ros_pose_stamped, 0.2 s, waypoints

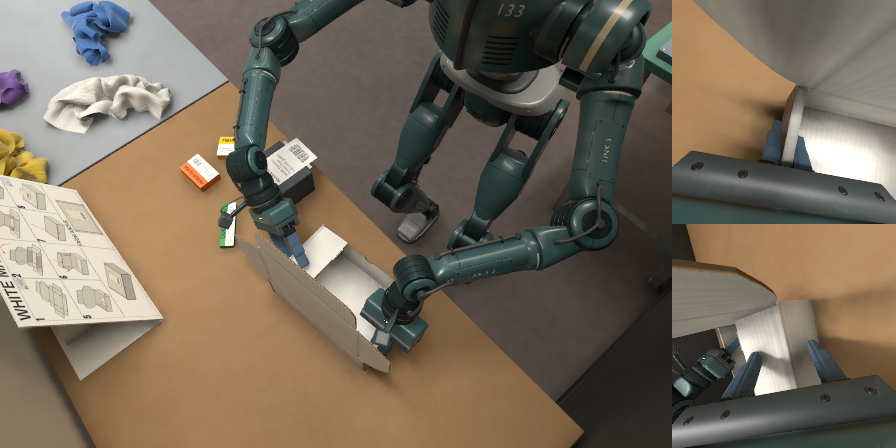R 622 -44 78, 22 64 -73, -2 -75 -66, 65. L 649 192 20, 45 0 -89, -2 -100 -1, 9. Base. Camera 856 346 1001, -33 -35 -88, -65 76 -7
right_pose: {position: {x: 0.6219, y: -0.0438, z: 0.0776}, orientation: {x: -0.929, y: 0.049, z: -0.100, w: 0.352}}
right_gripper: {position: 0.0646}
left_pose: {position: {x: 0.6494, y: 0.1917, z: 0.0205}, orientation: {x: -0.972, y: 0.010, z: -0.233, w: 0.001}}
left_gripper: {position: 0.0090}
base: {forward: 0.0000, left: 0.0000, turn_left: 0.000}

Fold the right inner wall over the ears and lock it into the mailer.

right_pose: {position: {x: 0.6271, y: -0.0341, z: 0.0543}, orientation: {x: -0.979, y: 0.034, z: -0.129, w: 0.154}}
right_gripper: {position: 0.0485}
left_pose: {position: {x: 0.6511, y: 0.1921, z: 0.0171}, orientation: {x: -0.969, y: 0.011, z: -0.248, w: 0.000}}
left_gripper: {position: 0.0042}
base: {forward: -0.0002, left: 0.0001, turn_left: 0.000}
